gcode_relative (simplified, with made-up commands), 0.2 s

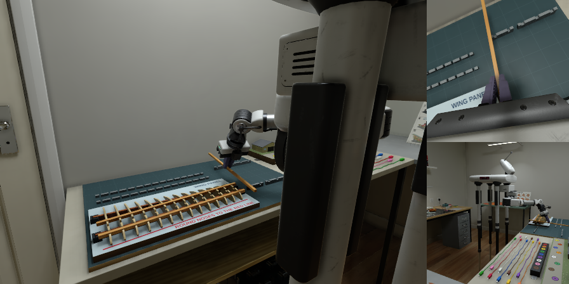R 711 -141 84, 52 -9 -85, -18 -98 0, 7. Base. Camera -5 346 388, 84 -49 -24, -51 -86 0

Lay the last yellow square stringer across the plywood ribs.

G91 G1 X-9.5 Y14.6 Z1.7 A0.2 B0.0 C-16.7 S0.4
